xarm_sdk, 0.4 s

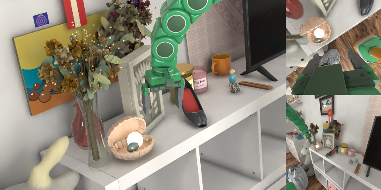R 503 433 185, 24 -4 -97, -39 -92 -6, 94. Camera -494 1314 736, 72 -59 -36, -66 -73 -13
arm.set_servo_cartesian([503.5, 432.9, 185.3, -176.5, -13.5, -23.6])
arm.set_gripper_position(850)

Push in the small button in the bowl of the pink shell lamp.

finish()
